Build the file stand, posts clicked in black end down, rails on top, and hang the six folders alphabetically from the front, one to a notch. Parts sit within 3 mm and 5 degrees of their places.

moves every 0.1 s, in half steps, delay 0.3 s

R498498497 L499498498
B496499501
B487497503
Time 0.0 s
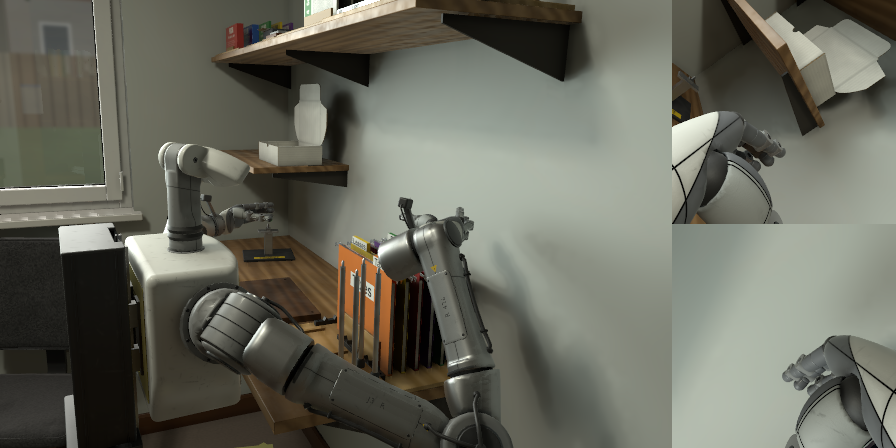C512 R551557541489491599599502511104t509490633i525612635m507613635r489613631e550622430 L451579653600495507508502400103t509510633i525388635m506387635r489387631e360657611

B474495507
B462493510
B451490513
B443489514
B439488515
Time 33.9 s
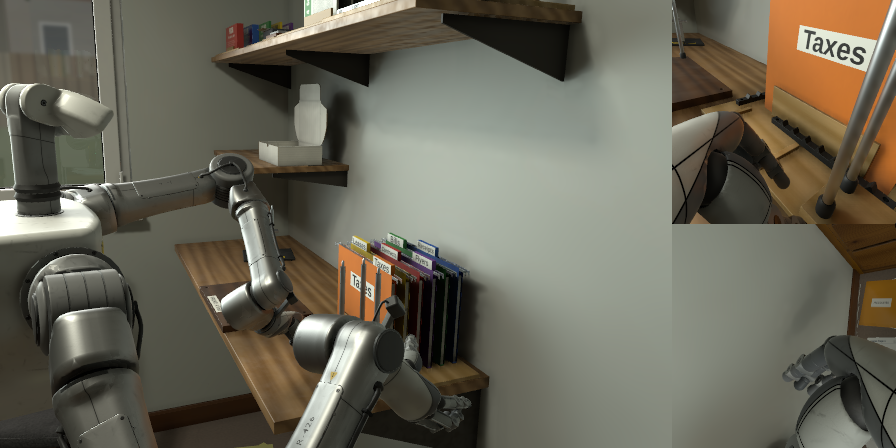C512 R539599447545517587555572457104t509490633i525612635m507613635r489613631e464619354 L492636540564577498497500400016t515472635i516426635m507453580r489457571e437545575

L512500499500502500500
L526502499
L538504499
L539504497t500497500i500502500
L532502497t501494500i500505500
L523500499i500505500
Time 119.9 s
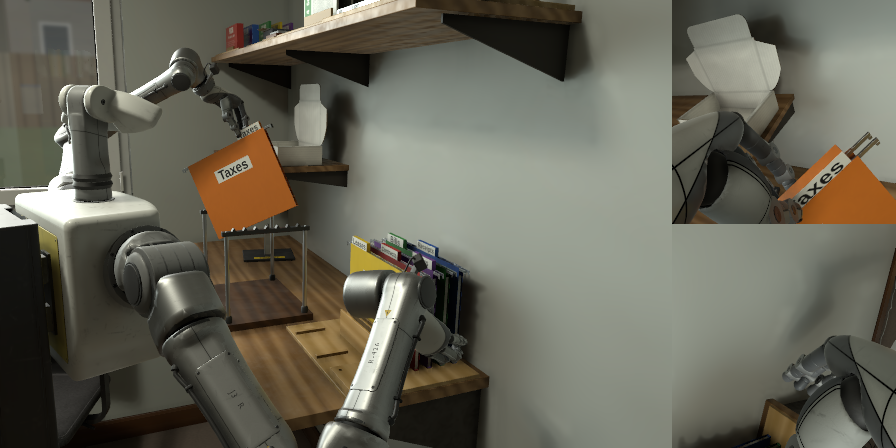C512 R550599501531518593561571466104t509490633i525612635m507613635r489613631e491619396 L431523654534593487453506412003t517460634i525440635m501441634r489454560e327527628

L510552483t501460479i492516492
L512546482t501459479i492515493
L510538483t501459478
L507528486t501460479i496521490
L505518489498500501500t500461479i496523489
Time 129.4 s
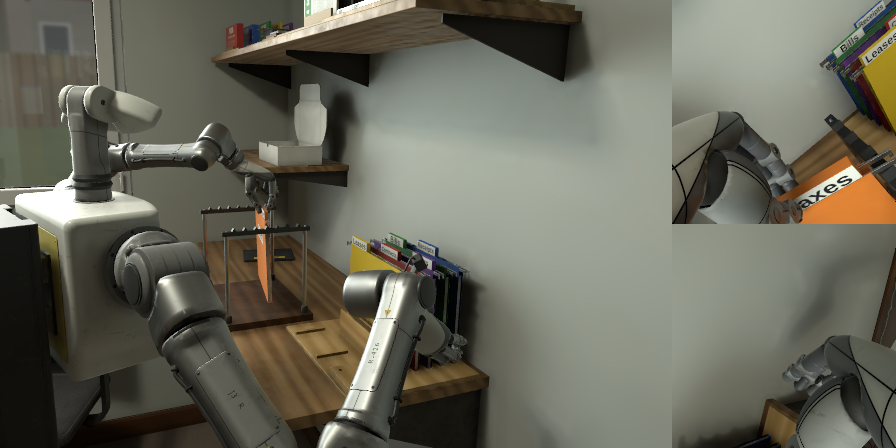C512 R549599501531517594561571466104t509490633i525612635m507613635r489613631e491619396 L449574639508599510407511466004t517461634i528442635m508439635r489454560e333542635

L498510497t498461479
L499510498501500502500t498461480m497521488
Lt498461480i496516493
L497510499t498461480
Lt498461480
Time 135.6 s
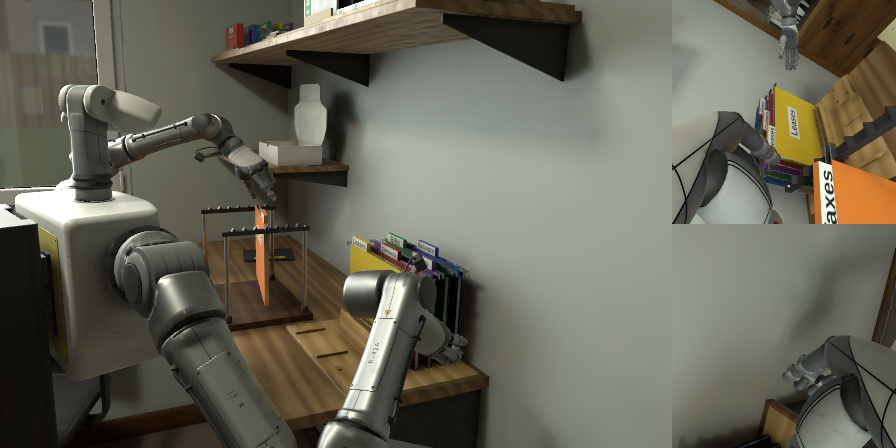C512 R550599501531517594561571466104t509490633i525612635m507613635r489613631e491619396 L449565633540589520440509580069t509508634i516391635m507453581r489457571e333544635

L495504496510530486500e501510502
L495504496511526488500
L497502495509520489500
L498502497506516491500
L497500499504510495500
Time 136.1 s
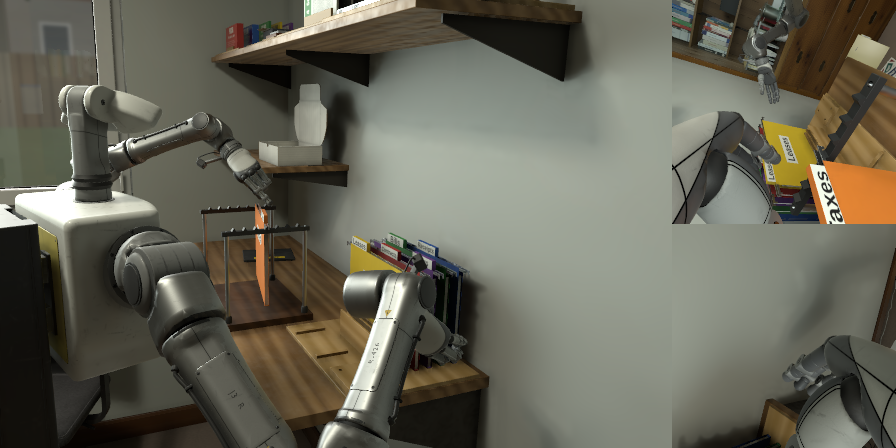C512 R550599501531518593561571466104t509490633i525612635m507613635r489613631e491619396 L449566632555582516464507593069t509508634i516391635m507453581r489457571e333547635

hold
hold
L498500497500500500500
hold
L497506499
L497518499
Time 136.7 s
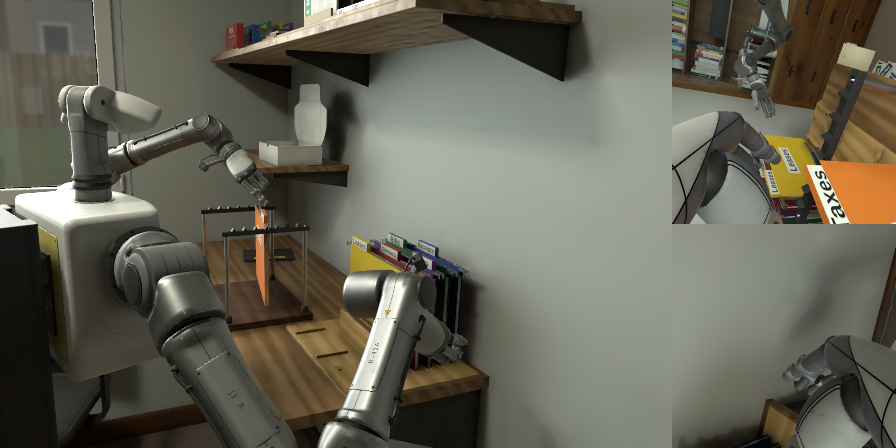C512 R550599501531517593561571466104t509490633i525612635m507613635r489613631e491619396 L449566632560579513474504596069t509508634i516391635m507453581r489457571e333549636

L496530498
L496536498
L497534499t500497500i500501500
L499528498t501496500i501503500
L499518498t500496500i500502500
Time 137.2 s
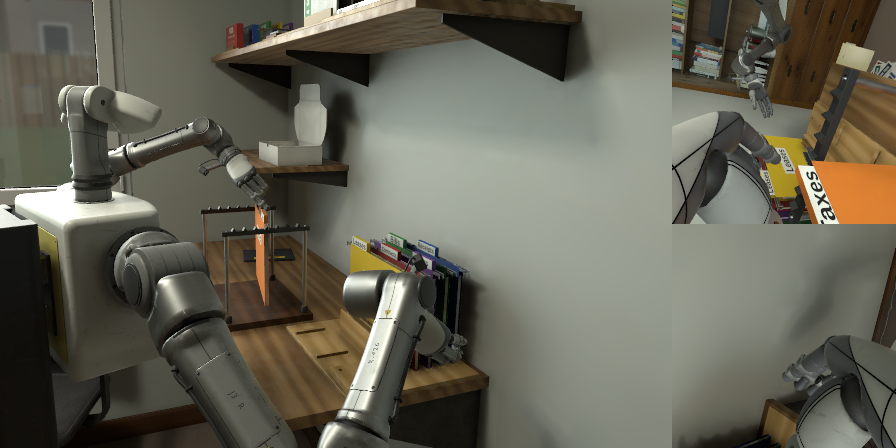C512 R550599501531518593561571466104t509490633i525612635m507613635r489613631e491619396 L449571632560579513474504596069t509508634i516391635m507453581r489457571e332551636

Lt501496500
Lt501496500i500492498
L497498499
Lt501496500
Lt500495501i500504501m500500499r500500499
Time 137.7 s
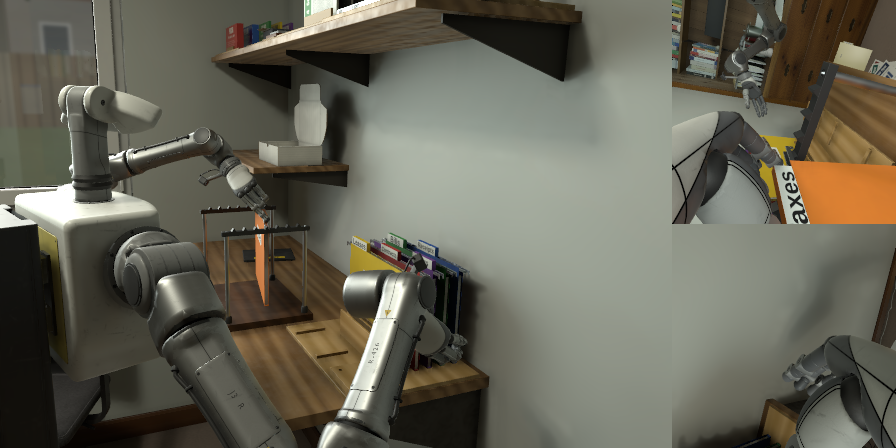C512 R550599501531517593561571466104t509490633i525612635m507613635r489613631e491619396 L449576632560579513474504596060t510502634i516398637m507453581r489457571e331552636

L498498497t500484501i500517503m500500497r500500497
Lt501473500i501528504m500500496
Lt501471499i501525502r500500497
Lt501470498i501524501m500500497r500500497
Lt501470498m500500497r500500497
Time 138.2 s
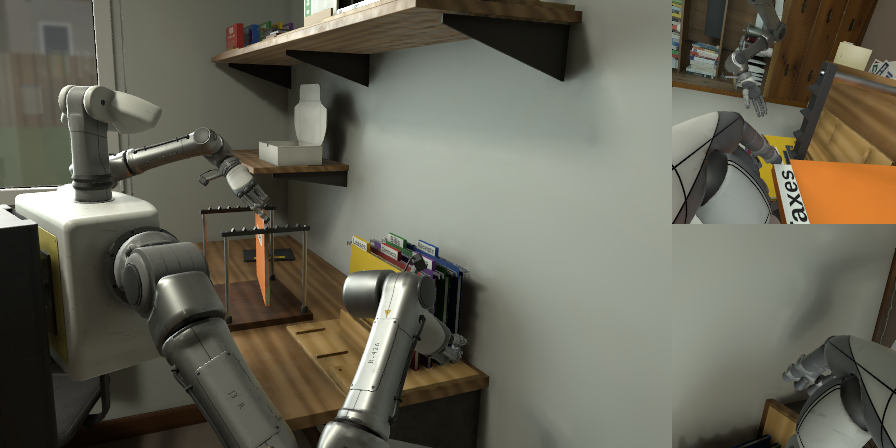C512 R550599501531518593561571466104t509490633i525612635m507613635r489613631e491619396 L449577632560579513474504596054t511497634i516400637m507453579r489457569e331552636

L499496498t502469498m500500497r500500497
L499492498t502469498m500500497r500499497
L498488497t501470498m500500497r500499497
L498484497t501470498m500500497r500499497
L498482497t501470498m500500497
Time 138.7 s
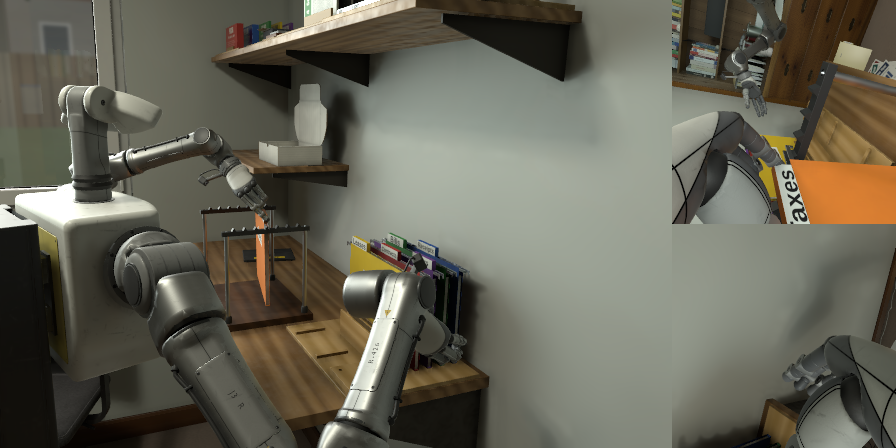C512 R550599501531518593561571466104t509490633i525612635m507613635r489613631e491619396 L449576632560579513473504596053t511497635i517401638m507453574r489457565e331552636

L499484498t501471498m500500497r500499498
L497488499t501471498m500499498
L496490498503502501500t501471498m500499498r500498499
Lt501471498m500499499
Lt501471498
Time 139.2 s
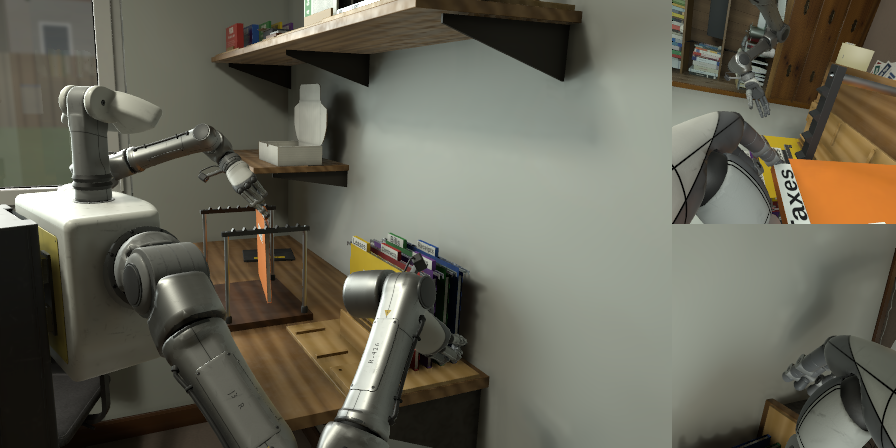C512 R550599501531517593561571466104t509490633i525612635m507613635r489613631e491619396 L449573632560579513474505596053t511496635i516400637m507453569r489455561e332552636

Lt501471498
L503498501504496499500t501471498
L512498507504492499500t501471498
L521496510504490499500t501471498
L530496511504488499500t501471498e523496506
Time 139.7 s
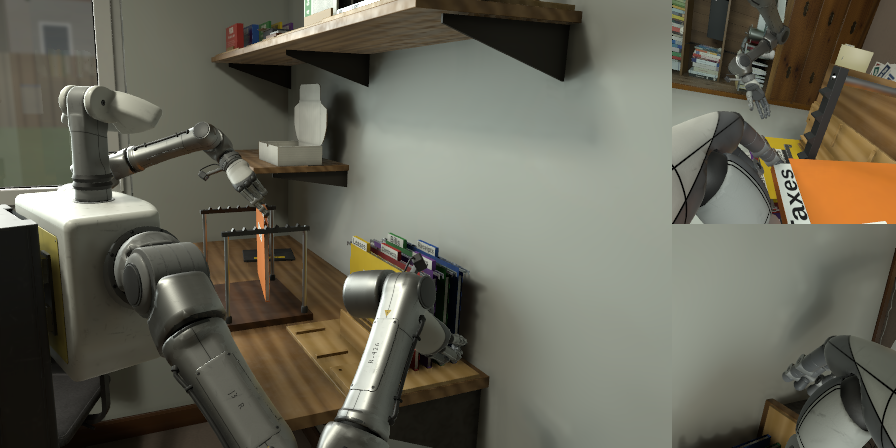C512 R550599501531518593561571466104t509490633i525612635m507613635r489613631e491619396 L449573632560579513474504596053t511496635i516400637m507452568r489453560e332551636

L536498514504486499500t501471498
L539498515503484501500t501471498
L538498513502484499500t501471498
L534496511503486498500t501471498
L522502507504490499500t501471498
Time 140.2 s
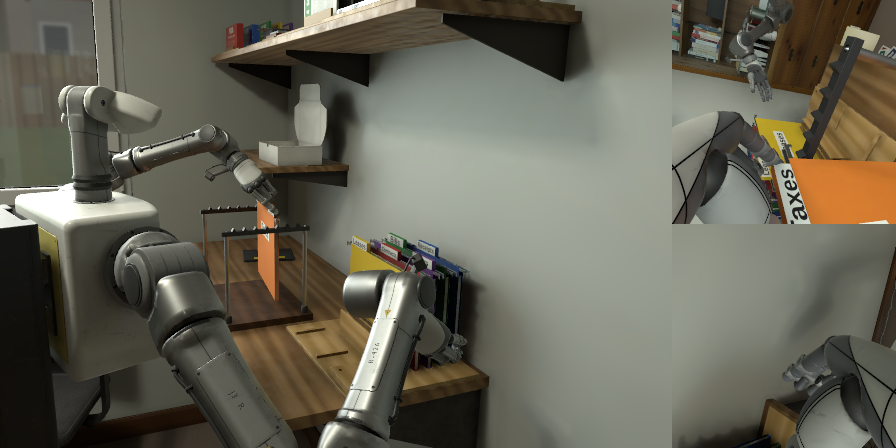C512 R550599501531518593561571466104t509490633i525612635m507613635r489613631e491619396 L457573636559578520464503593053t511496635i516400637m507452568r489453560e338552637

L508510502t501471498
L500516500t501471498
L497518499t501471498
L496514498t500471498
L496506498t500471498
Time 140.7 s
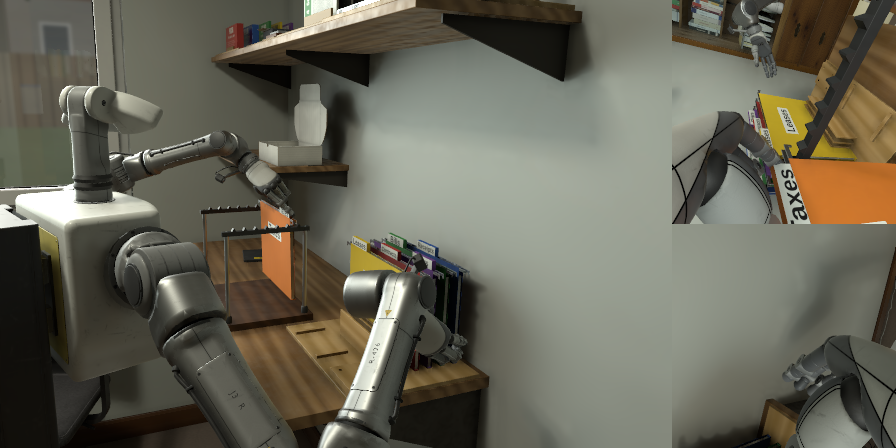C512 R550599501531518593561571466104t509490633i525612635m507613635r489613631e491619396 L464575638557578526456503590053t511496635i516400637m507452568r489453560e342553638

Lt500471498
Lt501471498
Lt501471498
L499498498500500500500t500485500i501512501
Lt500501500i500501500
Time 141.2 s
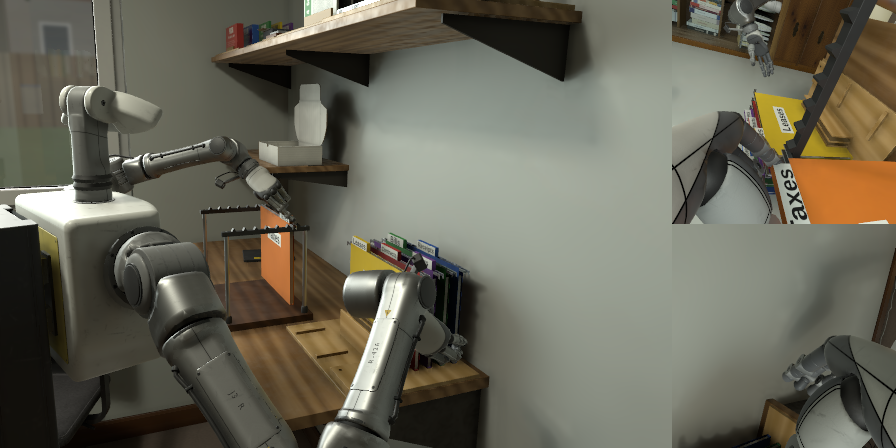C512 R550599501531517593561571466104t509490633i525612635m507613635r489613631e491619396 L464578638557578526456503590053t511496635i516400637m507452568r489453560e342554638

Li500499500
Lt500501500
L497496499
Lt500501500i500501500
L499486498t499503500i500498499
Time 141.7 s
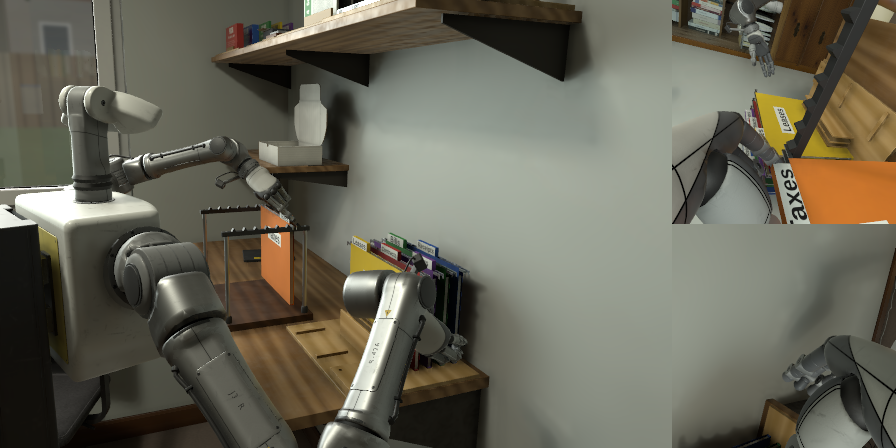C512 R550599501531517593561571466104t509490633i525612635m507613635r489613631e491619396 L464578638557578525456503590057t511498634i516398637m507452568r489453560e342554638

L499468496t499503500
L516456484m500500501e527484504
L542460466t499505500i500496500m500501506r500502505e551486507
L567472449497500499500t499505499i500496499r500503507e571492508
L578490440t499504499i500496499m500500506r500503507e579502506
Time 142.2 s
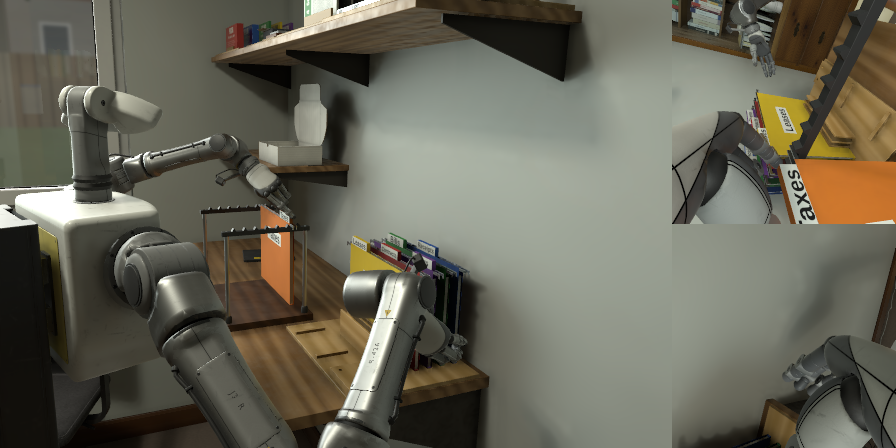C512 R550599501531517593561571466104t509490633i525612635m507613635r489613631e491619396 L464574638557578526456503590061t510501634i516396636m507452568r489453560e344552639

L581496438m500500506r500501506e587504504
L580498436499502498500t500502500m500500506e589504500
L578500437r500500503e589502495
L578504437e584504491
L578506437499500498500e586506487
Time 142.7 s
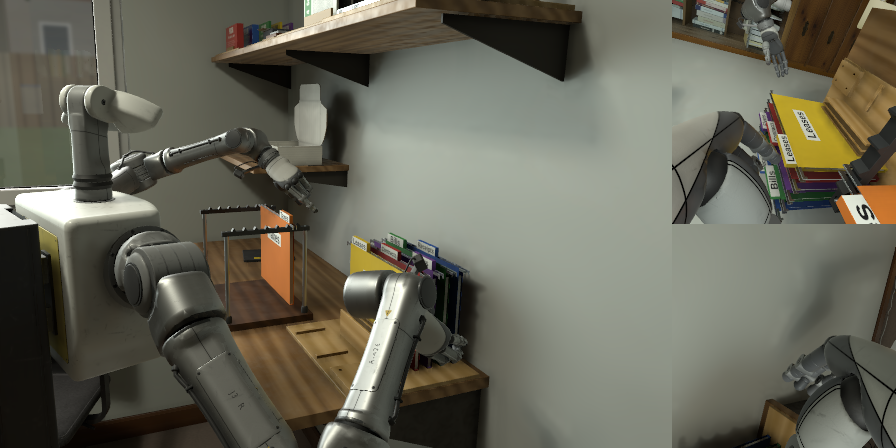C512 R550599501531518593561571466104t509490633i525612635m507613635r489613631e491619396 L484569624557579524456504590068t509507634i516391635m507453577r489457569e364551640

L577510435e584510484
L572514439e581510481
L564520444e573510479
L551518453e561506480
L534514467502502499500
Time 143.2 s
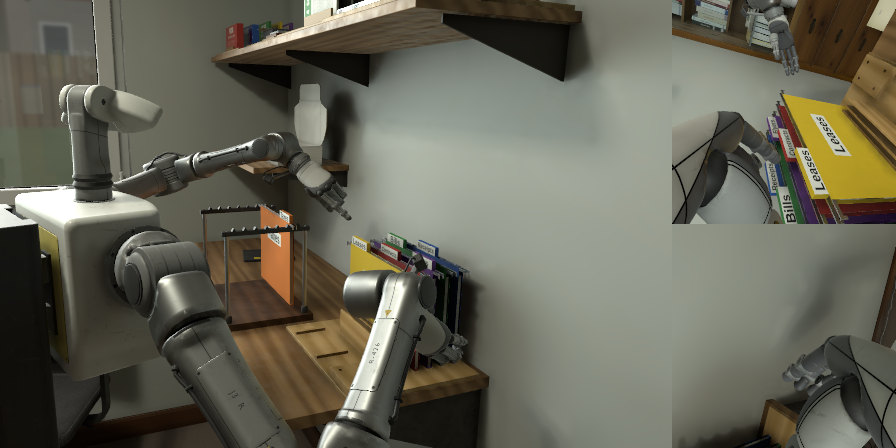C512 R550599501531518593561571466104t509490633i525612635m507613635r489613631e491619396 L505571607557579523457505590070t509508634i516391635m507453580r489457571e387552636

L516508482
L503502493
hold
hold
hold
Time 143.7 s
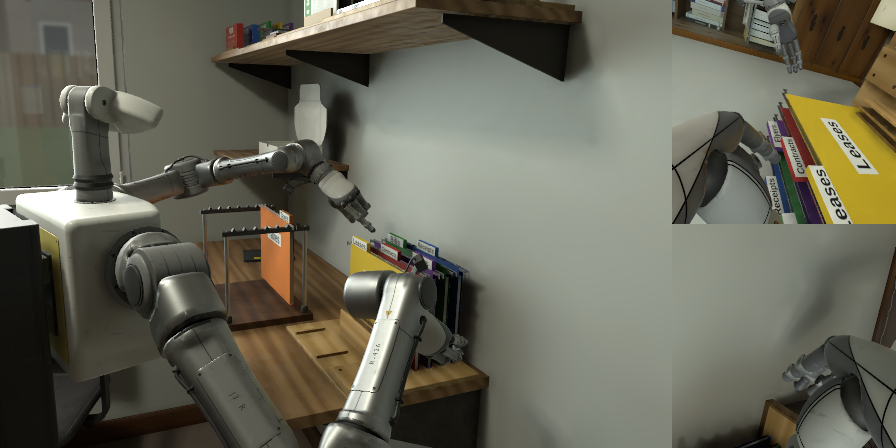C512 R550599500531517593561572466104t509490633i525612635m507613635r489613631e491619396 L516575598557579523457504590070t509508634i516391635m507453580r489457571e396553633

hold
L497514499
L496528501499498498500
L496538501
L496540501t500499500i500504501
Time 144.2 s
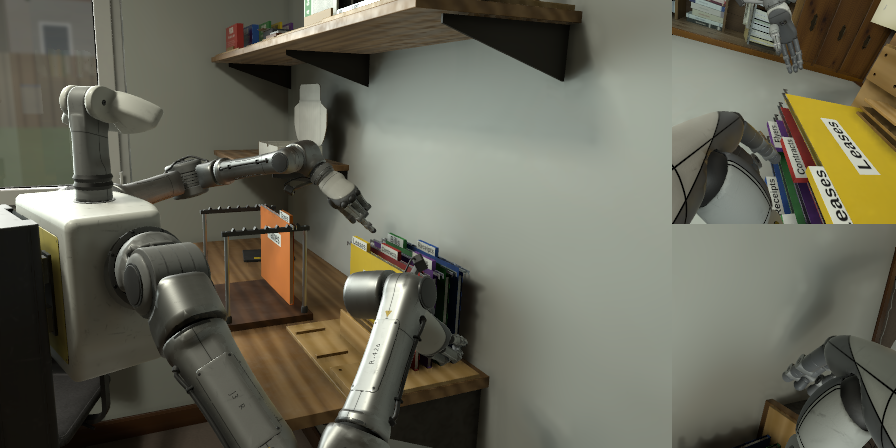C512 R550599500531517594561572466104t509490633i525612635m507613635r489613631e491619396 L516575598557579523457504590070t509508634i516391635m507453580r489457571e396553633

L497534499t501496500i500507501
L496526498t501496500
L496512498t501496500i500504500
Lt501496500i500503500
Lt501496500
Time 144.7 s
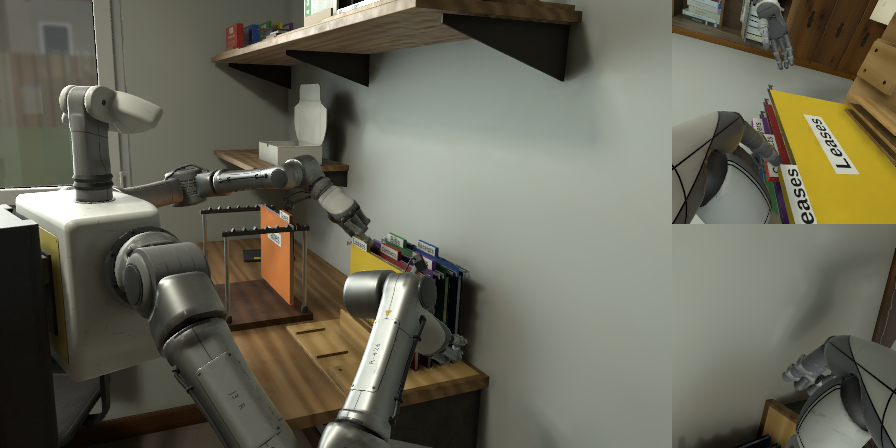C512 R550599501531517594561572466104t509490633i525612635m507613635r489613631e491619396 L516586598557579523457505590063t510504634i516397636m507453580r489457571e395560634

Lt501496500i500503500
Lt500501500
Li500503500
Lt500494500i500503500
Lt501481501i501514501m500500498r500499497
Lt502470499i502525499m500500496r500500497
Lt501469499i502529499r500500497
L497496499t501469498i501530498m500500497r500500497
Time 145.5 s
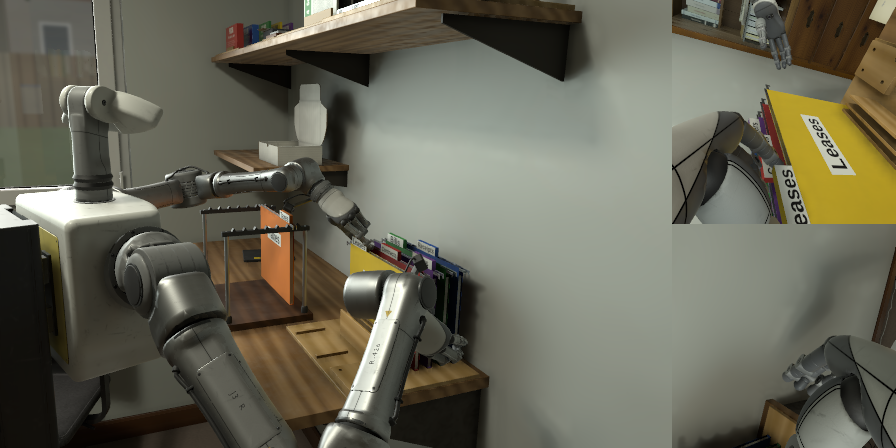C512 R550599500531517594561572466104t509490633i525612635m507613635r489613631e491619396 L516586598557579523457505590055t510499634i516403636m507453579r489456571e395560634

L497478499t501469498m500500497r500500497
L497456499t501469498m500500497r500500497
L496426501t501469498m500500497r500499497
L494406499t501469498m500500497r500499497
L494402499t501469498m500500497r500499497e509448492
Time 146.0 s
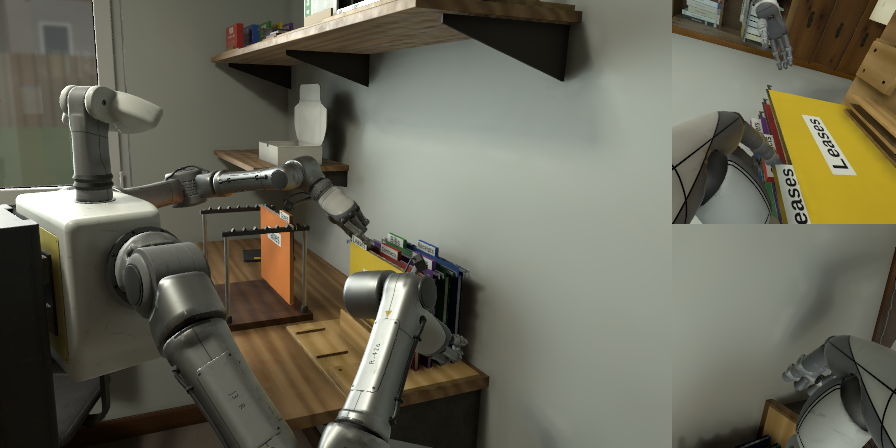C512 R550599501531517593561572466104t509490633i525612635m507613635r489613631e491619396 L516583598557579523457504590053t511498634i517403636m507453574r489456566e395558633

L494414499t501469498m500500497r500499497e510454490
L496436501t501469498m500499497e509466492
L496458501496500498500t501469498r500499499
L496476501t501470498
Lt501469498
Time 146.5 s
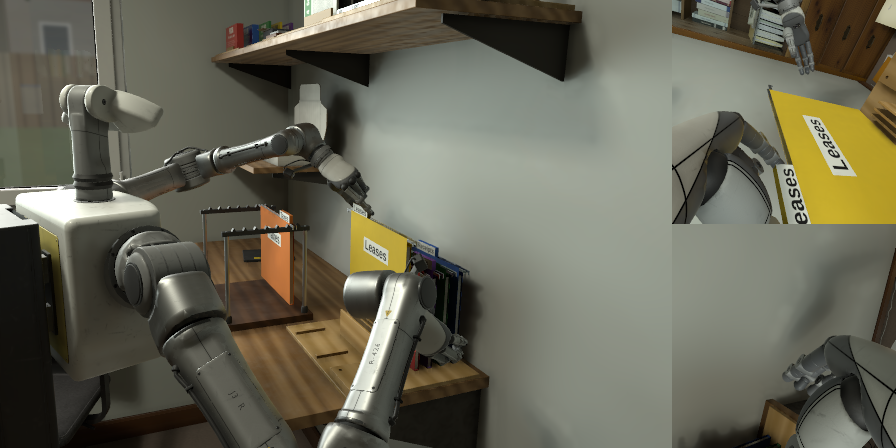C512 R550599500531517594561572466104t509490633i525612635m507613635r489613631e491619396 L516562598557579524457504590054t511498634i517403636m507452569r489455561e397545632

Lt502469498
Lt502469498
L494494499t502469498
L484484501496498498500t502469498
L471468503492496496500t502469498
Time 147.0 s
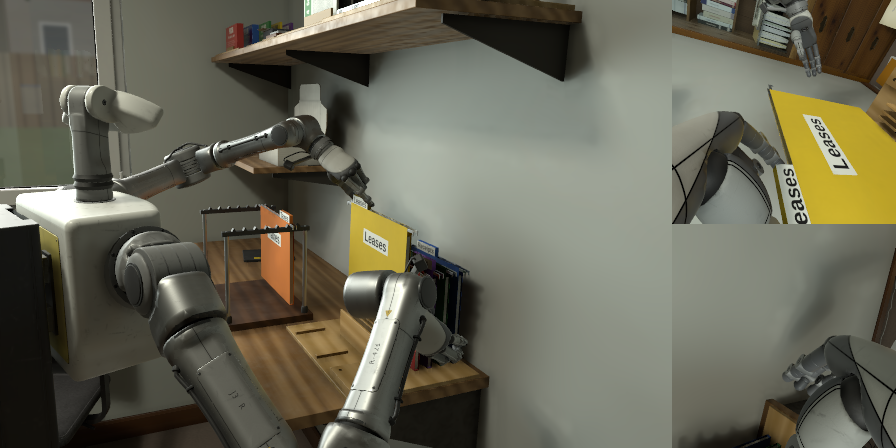C512 R550599501531517594561571466104t509490633i525612635m507613635r489613631e491619396 L516559598557579523457505590054t511498634i517403636m507451568r489454561e397544631

L453448505489496495500t502469498
L438432508487494495500t502469498
L429422510484492494500t502470498
L425416510483492492500t502469498
L423414511483492492500t502469498e434470509
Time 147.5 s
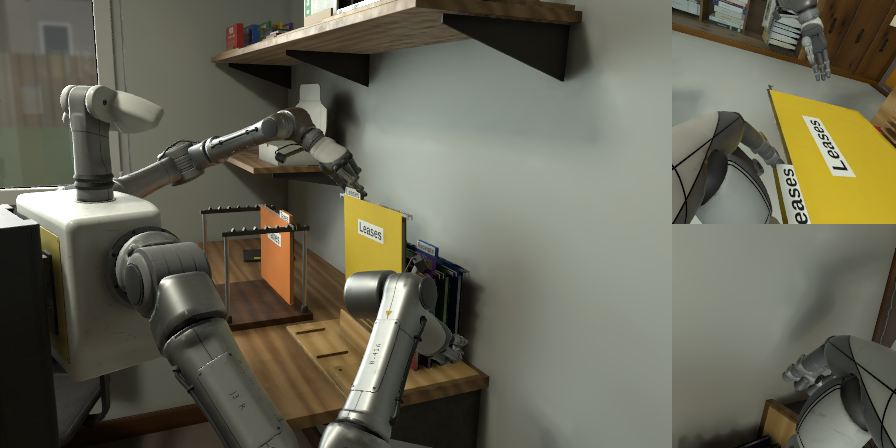C512 R550599501531517594561572466104t509490633i525612635m507613635r489613631e491619396 L507549599559578521454511588054t511498634i517403636m507451568r489454561e389542634

L423414511481492494500t502469498
L421412512481492494500t502469498
L421416515484492494500t502469498
L419420524487494495500t502469498
L419424534488496496500t502469498
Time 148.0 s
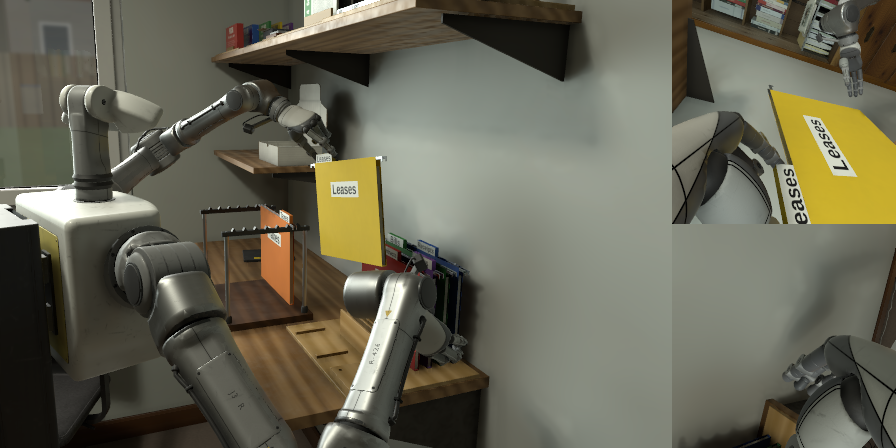C512 R550599500531517594561572466104t509490633i525612635m507613635r489613631e491619396 L488528602562577515448526581054t511498634i517403636m507451568r489454561e371534636

L419432545491496497500t502469498
L420440557t502469498e448486494
L422452567500500500500t502469498e452490494
L426462577503502501500t503469498e466496496
L430476586507504503500t503469498e477500499
